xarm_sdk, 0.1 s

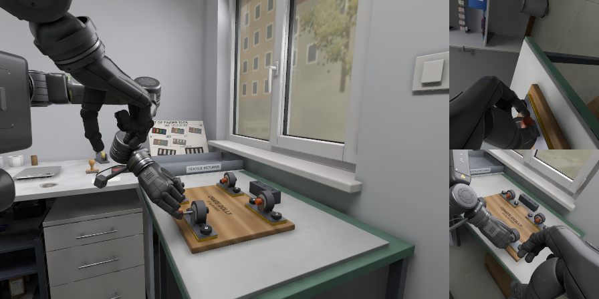R 427 -135 285, -20 24 -95, 65 76 6, 37, tips 15 21 124, 24 72 125, 6 73 125, -10 40 66, -22 39 59. L 490 51 77, 55 27 -79, -44 90 0, 5, tips 15 -31 124, 16 -57 124, 7 -45 62, -10 -43 56, -22 -42 51. Base. Camera 602 -524 335, 1 99 -15, 100 0 2
right.set_servo_cartesian([426.8, -135.5, 284.7, 176.5, -17.8, 140.7])
right.set_gripper_position(326)
right.move_thumb(14.8, 20.9, 124.4)
right.move_index(23.5, 72.4, 125.5)
right.move_middle(6.0, 72.9, 124.9)
right.move_ring(-9.6, 40.2, 65.7)
right.move_little(-21.6, 39.3, 59.0)
left.set_servo_cartesian([490.2, 50.6, 77.0, 179.7, 38.0, -154.4])
left.set_gripper_position(46)
left.move_thumb(14.5, -30.6, 124.2)
left.move_index(16.1, -57.0, 124.2)
left.move_middle(6.7, -44.6, 62.4)
left.move_ring(-9.7, -43.0, 56.1)
left.move_little(-21.7, -41.7, 50.8)
base.move(0.0, 0.0, 0.0)

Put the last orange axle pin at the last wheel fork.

right.set_servo_cartesian([426.9, -135.1, 284.7, 176.5, -17.9, 140.7])
right.set_gripper_position(325)
right.move_thumb(14.4, 20.9, 124.2)
right.move_index(23.7, 72.0, 125.7)
right.move_middle(6.1, 72.2, 125.0)
right.move_little(-21.3, 39.3, 58.7)
left.set_servo_cartesian([492.7, 51.6, 76.1, 185.0, 38.0, -151.1])
left.set_gripper_position(1)
left.move_thumb(14.6, -46.0, 119.2)
left.move_index(18.5, -41.9, 117.7)
left.move_middle(6.7, -44.6, 62.3)
left.move_ring(-10.7, -43.3, 55.5)
left.move_little(-21.4, -41.8, 50.6)
base.move(0.1, 0.1, 0.0)
